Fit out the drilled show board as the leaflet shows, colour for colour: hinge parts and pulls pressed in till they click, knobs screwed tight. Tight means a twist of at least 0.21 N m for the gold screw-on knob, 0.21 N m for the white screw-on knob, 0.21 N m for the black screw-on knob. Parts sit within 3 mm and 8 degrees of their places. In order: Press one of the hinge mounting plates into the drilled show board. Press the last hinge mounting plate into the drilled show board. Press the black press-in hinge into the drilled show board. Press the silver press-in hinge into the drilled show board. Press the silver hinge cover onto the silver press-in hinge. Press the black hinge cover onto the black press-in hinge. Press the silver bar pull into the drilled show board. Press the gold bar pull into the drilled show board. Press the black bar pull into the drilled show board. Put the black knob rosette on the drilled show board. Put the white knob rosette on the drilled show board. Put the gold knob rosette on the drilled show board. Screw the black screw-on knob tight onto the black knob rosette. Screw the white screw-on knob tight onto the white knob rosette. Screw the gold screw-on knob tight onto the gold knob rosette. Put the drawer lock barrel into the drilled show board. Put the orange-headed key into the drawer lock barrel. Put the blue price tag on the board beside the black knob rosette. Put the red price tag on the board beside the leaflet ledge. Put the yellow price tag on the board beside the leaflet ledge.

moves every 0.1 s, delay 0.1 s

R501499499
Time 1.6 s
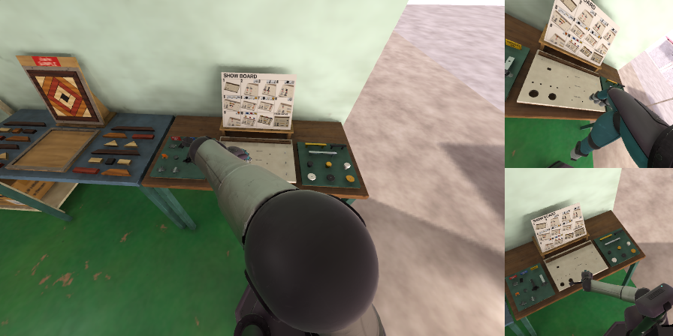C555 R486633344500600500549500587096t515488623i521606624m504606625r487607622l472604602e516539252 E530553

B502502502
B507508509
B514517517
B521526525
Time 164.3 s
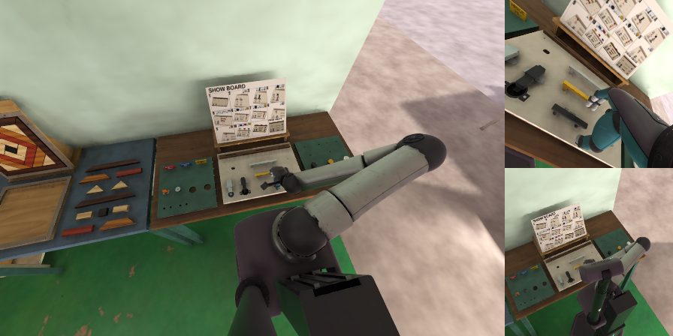C562 R537698341500600500480500598062t515509624i523585625m506585625r490541562l478539557e611586301 E488560

R568499513r500500502e509472447
R569499513r500500502l501500502
R570499513
R570499513
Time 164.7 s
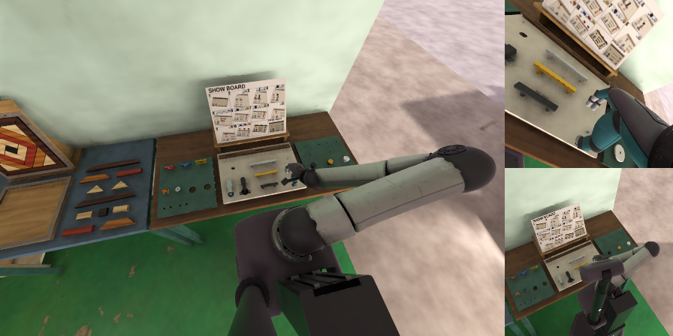C562 R558698345500600500479500598062t515508624i523585625m506585625r490541565l479539559e613578286 E488560

R570499513r500499501
R569499513
R569499513
R569499514
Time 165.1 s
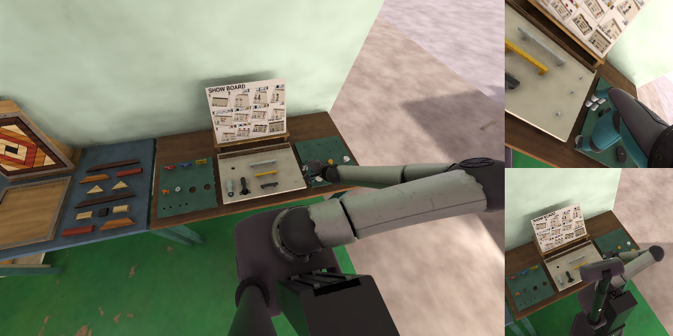C562 R581698350500600500479500598062t515508624i523585625m506585625r490540566l479539560e614576277 E488560

R569500514
R568501514
R566505513
R558513511
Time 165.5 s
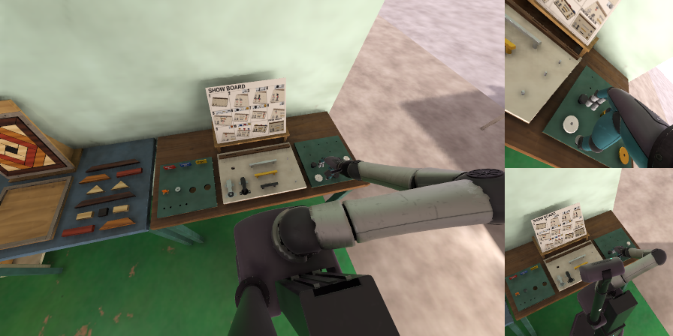C562 R603699355500600500479500598062t515508624i523585625m506585625r490540566l479539560e616579273 E488560

R547521509e510528504
R533523506
R521521504
R511514502
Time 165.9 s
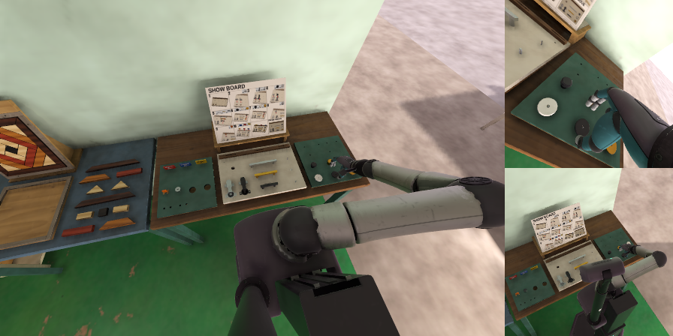C562 R617705358500600500479500598062t515508624i523585625m506585625r490540566l479539560e618588274 E488560

R505507500
hold
hold
hold
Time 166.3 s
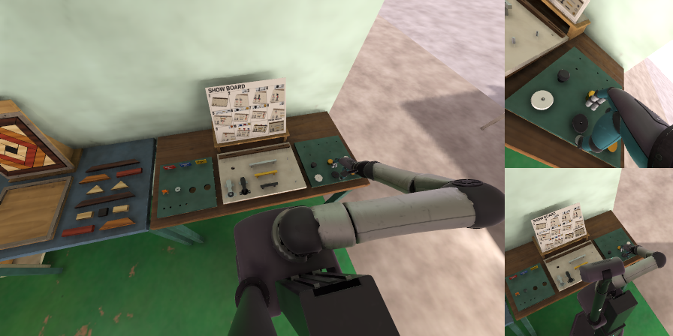C562 R620707358500600500479500598062t515508624i523585625m506585625r490540566l479539560e619589275 E488560

R500506500t500506500i500495500m500495500
R500513500500499500500
R499516500i500495500m500495500
R499516500t500504500i500495500m500495500
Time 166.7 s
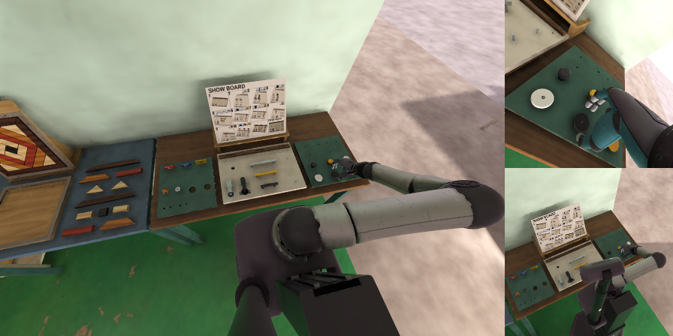C562 R620711358500600500479500598052t515513624i523581625m506581625r490540566l479539560e620592275 E488560

R499511499t500504500i500495500m500495500
R499507499t500504500i500495500m500495500
Rt500504500i500495500m500495500
Rt500504500i500495500m500495500
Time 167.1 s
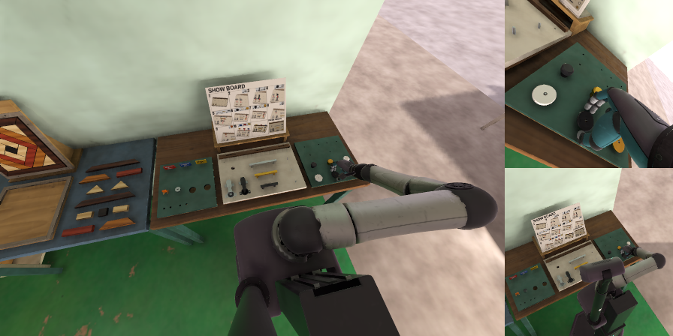C562 R620714358500600500479500598042t515518624i523575625m506575625r490540566l479539560e620595275 E488560

Ri500495500m500495500
Rt500504500i500495500m500495500
Rt499500500i501500500m500499500
Rt500505500i500499500m500498499r500500499l500500499
Rt501510498i500497499m500496498r500500497l500500497
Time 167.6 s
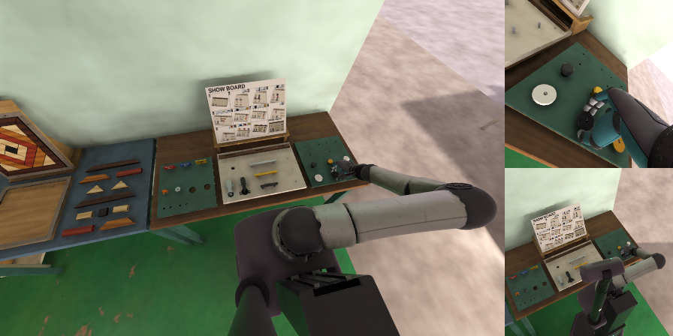C562 R620714358500600500479500598038t515518624i524571625m506571626r490540566l479539560e620595275 E488560

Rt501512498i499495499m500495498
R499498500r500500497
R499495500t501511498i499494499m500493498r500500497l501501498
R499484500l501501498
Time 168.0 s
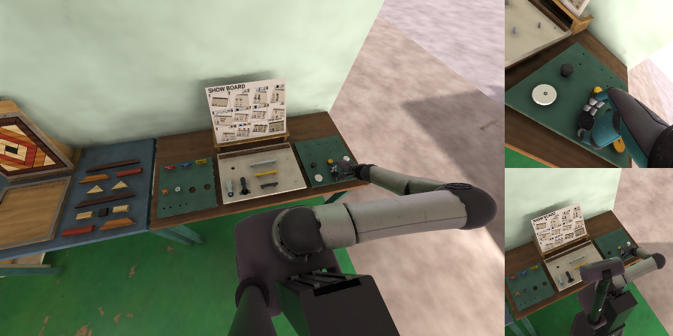C562 R620713358500600500479500598036t515520624i523571625m506571625r490540562l479540556e620595275 E488560

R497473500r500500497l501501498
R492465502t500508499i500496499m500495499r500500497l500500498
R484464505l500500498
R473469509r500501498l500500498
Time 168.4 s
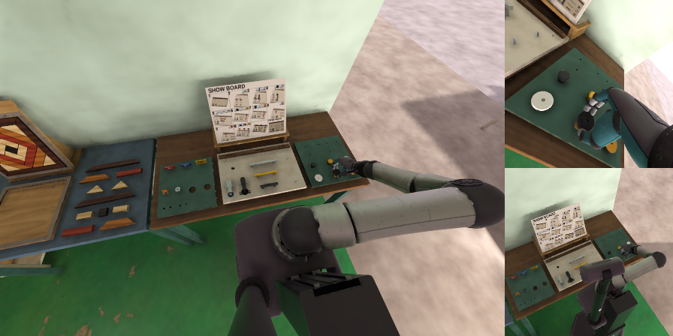C562 R618704359500600500479500598035t515520624i524570625m506571625r490540559l479540554e618587275 E488560

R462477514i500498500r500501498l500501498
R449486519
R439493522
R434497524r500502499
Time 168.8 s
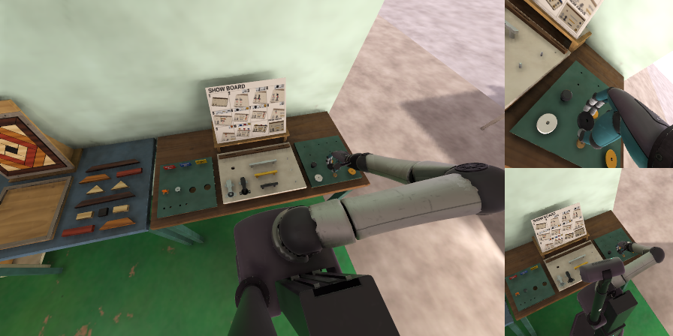C562 R604698365500600500479500598035t515520624i524570625m506571626r490541557l478541552e614579282 E488560

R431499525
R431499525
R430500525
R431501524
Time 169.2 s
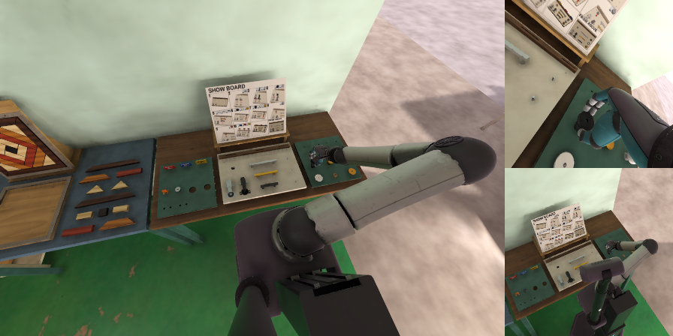C562 R582698373500600500479500598035t515520624i524570625m506571626r490543556l478541552e608576297 E488560

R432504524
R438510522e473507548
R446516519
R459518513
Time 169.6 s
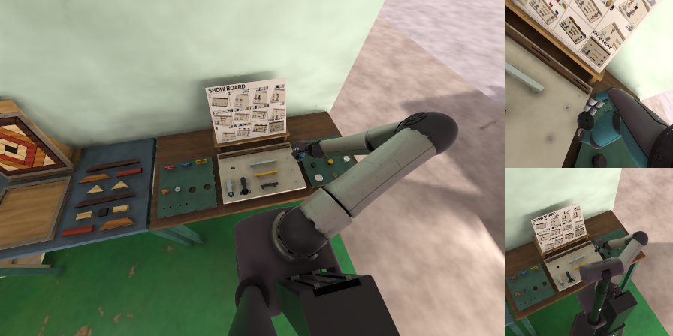C562 R562701380500600500479500598035t515520624i524570625m506571626r490543556l478541552e599576313 E488560

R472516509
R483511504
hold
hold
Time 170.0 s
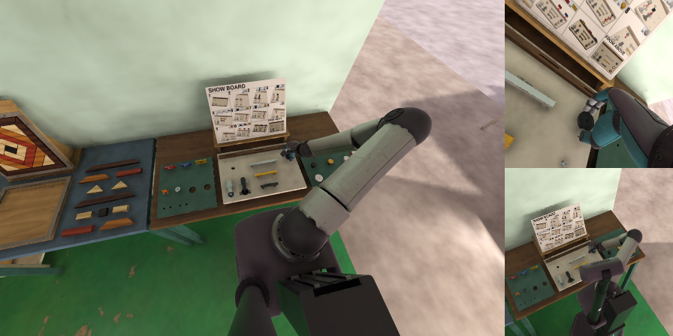C562 R555705382500600500479500598035t515520624i524570625m506571626r490543556l478541552e596580319 E488560

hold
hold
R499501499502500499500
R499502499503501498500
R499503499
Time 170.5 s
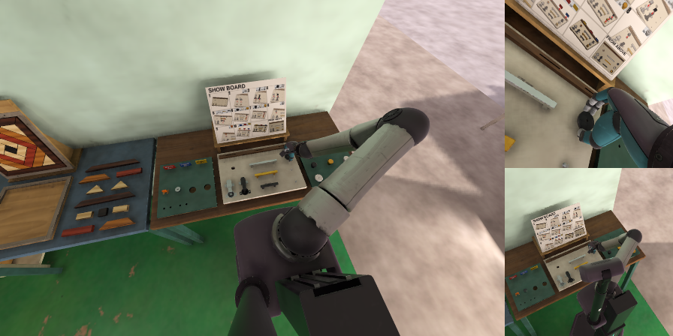C562 R555706383500600501479500598035t515520624i524570625m506571626r490543556l478541552e597582319 E488560

R499503499
R500503499
R500503499
R500503498
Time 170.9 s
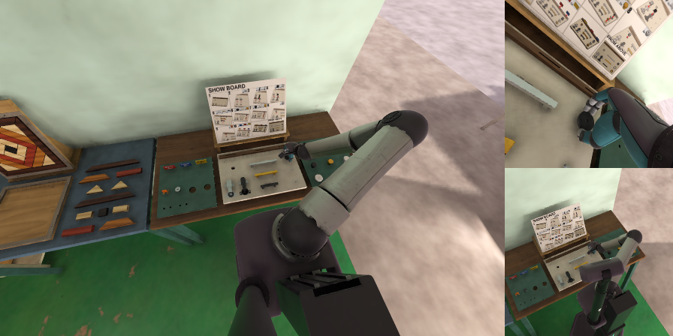C562 R555707383502600502480498598035t515520624i524570625m506571626r490543556l478541552e597583319 E488560

R500504498
R500505499
R500506499
R499506499
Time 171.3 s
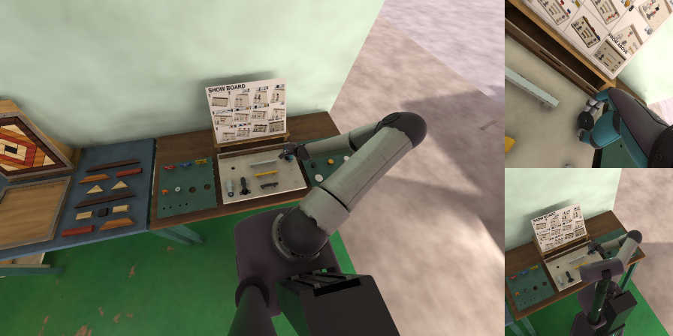C562 R555709383502600502480498598035t515520624i524570625m506571626r490543556l478541552e598585319 E488560

R499505499
hold
R500501499
hold
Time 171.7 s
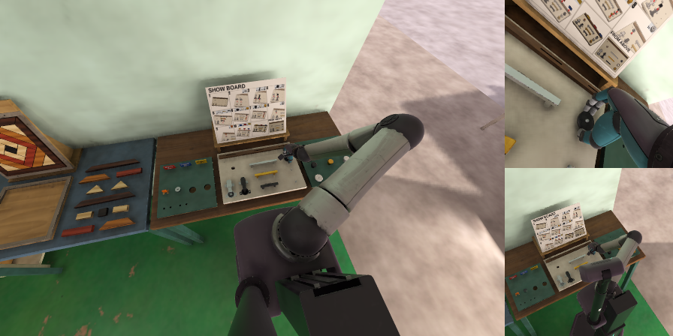C562 R555710383502600502480498598035t515520624i524570625m506571626r490543556l478541552e598586320 E488560

hold
Rt500504499i500498499m500497499
Rt500499500i500499500m500499500
Rt500498500i500502500m500502500
Rt500496500i500505500m500504500
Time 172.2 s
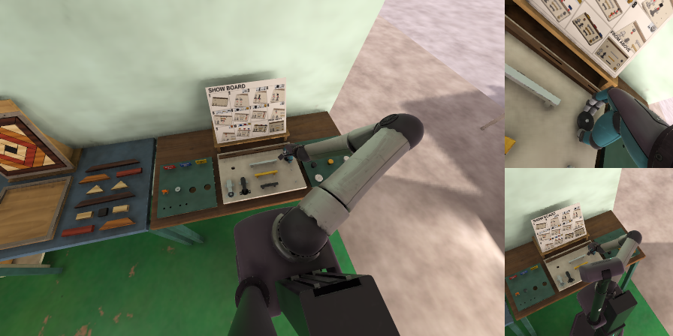C562 R555710383502600502480498598037t516519624i524571625m506572626r490543556l478541552e598586320 E488560

Rt500490500i500513500m500512500r500499502l500499502
Rt500485500i500514500m500514500r500498504l501498503
Rt500484500i500510500m500510500l500498505
Rt499488500r500497504
